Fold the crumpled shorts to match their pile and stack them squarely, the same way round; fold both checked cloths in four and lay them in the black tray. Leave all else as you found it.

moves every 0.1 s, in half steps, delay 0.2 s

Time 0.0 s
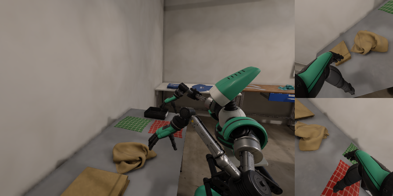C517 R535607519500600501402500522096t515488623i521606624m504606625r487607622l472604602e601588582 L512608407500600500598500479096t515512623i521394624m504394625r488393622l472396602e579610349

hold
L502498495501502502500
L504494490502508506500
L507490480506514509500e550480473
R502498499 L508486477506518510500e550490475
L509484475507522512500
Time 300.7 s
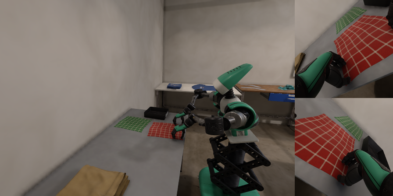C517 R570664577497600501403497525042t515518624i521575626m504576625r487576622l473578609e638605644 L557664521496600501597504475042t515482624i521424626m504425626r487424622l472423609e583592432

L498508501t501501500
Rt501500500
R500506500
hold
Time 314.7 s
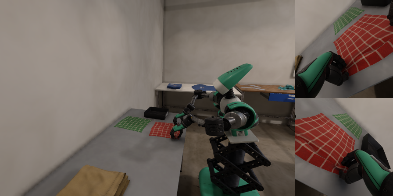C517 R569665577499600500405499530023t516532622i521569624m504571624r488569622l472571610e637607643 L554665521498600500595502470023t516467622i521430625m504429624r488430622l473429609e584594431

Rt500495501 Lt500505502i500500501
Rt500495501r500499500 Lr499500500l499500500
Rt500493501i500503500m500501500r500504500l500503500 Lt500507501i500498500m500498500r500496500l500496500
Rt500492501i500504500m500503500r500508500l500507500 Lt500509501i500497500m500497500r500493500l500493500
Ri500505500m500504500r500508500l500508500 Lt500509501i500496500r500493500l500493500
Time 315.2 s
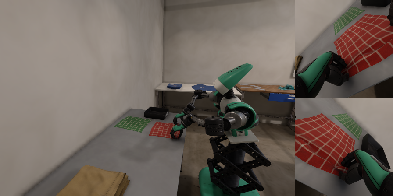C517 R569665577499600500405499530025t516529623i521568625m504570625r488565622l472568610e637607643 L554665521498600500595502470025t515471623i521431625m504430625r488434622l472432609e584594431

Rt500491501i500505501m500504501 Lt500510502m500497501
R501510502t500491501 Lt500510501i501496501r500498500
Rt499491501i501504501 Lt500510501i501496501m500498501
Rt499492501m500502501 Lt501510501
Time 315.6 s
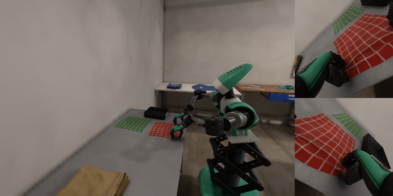C517 R570665577499600500405499530032t515524623i521572625m504572624r488573622l472575610e637607643 L554665521499600500595501470032t515475624i521428625m504427625r487427622l472425609e583593431

Lt501508501
Rm500502501
Rt500496501i500503500
Rt500497501 Lm500498500
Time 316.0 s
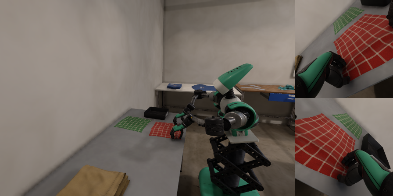C517 R570664577499600500405499530039t515519624i521573625m504573625r488574622l472576610e637607644 L554665521499600500595501470038t514480624i521427626m504427625r488426622l472425609e583593431

R500510500m500502502 L499510498t502505501
Rt500502500i500498500m500500501r500496500l500496500
Rt501511498i500493499m500498499r500495500l500495500 Lt501501500i500501500r500503500l500503500
R501508502t502521495i500488498m500495498r500495500l500495500 L502508499500500500500t501490499i500506499m500503500r500505500l500505500
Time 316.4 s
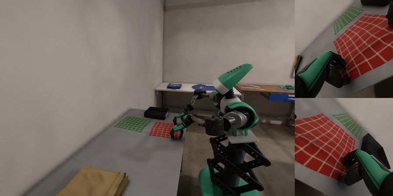C517 R570664577499600500405500530041t515518625i521576625m504573625r488574622l472576610e637607643 L554665521499600500595501470041t515481624i521426626m504426625r488426622l472425609e583593431

Rt503530491i499484496m500492498r500497500l500497500 Lt502478496i499512498m500506499r500505500
R500506500501500502500t503527490i499485496m500492498r500497500l500497500 Lt503468491i499517496m500509498
Rt502519493i499488497m500492499r500496500l500496500 L499506498501500502500t503470489i499517495m500510497r500504500l500504500
R502504499t501509498m500494500r500495500l501495500 Lt502481492i500513496m500509498r500506500l500506500
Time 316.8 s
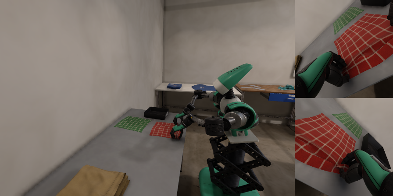C517 R570665577500600500405500530007t517542619i521561623m504567623r488568622l472570610e637607644 L554665521499600500595501470022t516469623i521434624m504430624r488431622l472429609e584593431

Rt501510497i500490498m500494500r500495500l501495500 Li500510497m500506499r500506500l500507500
R501506502500500500500m500494499r500495500l500495500 L500504500t501490496m500504500r500505500
Rt501513494i500487496m500493498r500495500l500495500 L500506500t501488495i499513497m500504500r500504500l500504500
R500508500500500500500t501512494 L500508500500500500500t501487495m500504500r500504500l500503500
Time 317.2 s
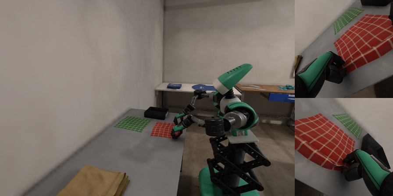C517 R570665577498600500405498530000t517546619i520560624m504562624r488562622l473564610e637607644 L554665521498600501595502470000t517454618i521440623m504440622r488437622l472436609e584594431

Rt500511496i500488497m500494499r500497500l500497500 Lt501488495l500503500
Rt500509496i500489497 L500510500500500500500t501488495m500503499r500503500l501504500
Rt500508497r500498500l500498500 Lt501492497i500511497m500503500r500503500
Rt500507498i500491497m500495499r500497500l500498500 Lt500495499i500509498m500501501
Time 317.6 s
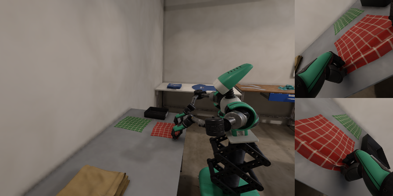C517 R570665577497600500405497530000t517545620i521560624m504561624r488558622l472560610e637607644 L554665521497600501595503470000t517454619i520441624m504442623r488442622l472439609e584594431

Rt499504499i500493498m500496499 Lt500498500i500508498r500502500l500502500
Rt499501500i500494498m500497499 Lt499499501i500506499r500502500
Rt499507498i499492498m500496499 L500508500t500495499i500508498m500501500l500502500
R503506501t500512495i499490496m500495498l500499500 Lt501492497i500508497m500502499
Rt501519491i499486495m500493498 L502506499t502484493i500513496m500504499r500502500l500502500
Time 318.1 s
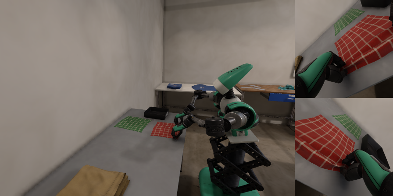C517 R569665577497600500405497530000t517543621i521558624m504559624r488555622l472558610e637607644 L554665521497600501595504470000t516457621i520443625m504443624r488445622l473443609e584594431

R501504502t502521489i500485494m501492497 L502504499t503478489i499516494m500506498
Ri500484494 Lt502477489
Rt502522489m501492497r500499500l500499500 Lt503477488i499518493m501505498r500501500l500501500
Lt503476488m501506498r500501500l500501500
R500504500t501523489i498483494m500491497r500498500l500498500 Li500519492r500502500l500502500
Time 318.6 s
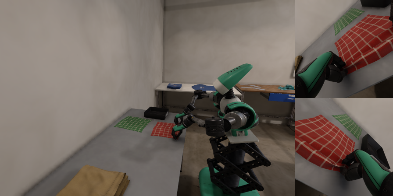C517 R570665577498600500404498530000t517543621i522558624m504558624r488555622l472557610e637607644 L554665521497600501595503470000t516456621i520443625m504446623r488447622l473445609e584594431

Ri498483493 Lt503475487i499519492
Rt501524488 L500504500i499520492m500506497
Ri498482493m500490496r500498500l500498499
Lm500506497r500501500
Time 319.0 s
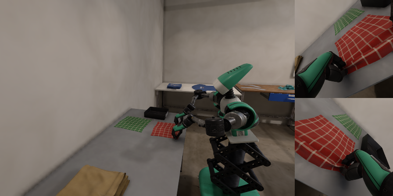C517 R570664577498600500404498530000t517543622i521558625m504557625r488553622l472555610e637607644 L554665521497600501595503470000t517456622i521443625m504446624r488449622l472447609e584594431

Rt502525487 Lt501476487l500501500
Ri500481492 Li491516493m501506497
Rt503526487
R503500501r500499500 L500500500
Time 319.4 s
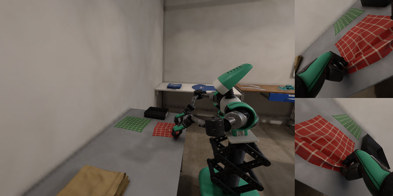C517 R569664577498600500404498529000t516543622i519557625m503556625r488551622l472553609e637607644 L554665521497600501595503470000t518455621i529446625m504447624r488450622l472447609e584594431

R501490502502500499500 L497490499i494518492
R501476502 L496474500498498501500i495519492
R499456503501498502500m501491496 L494456502i497520491
R499444503501498502500 L495444504500498500500i502522491
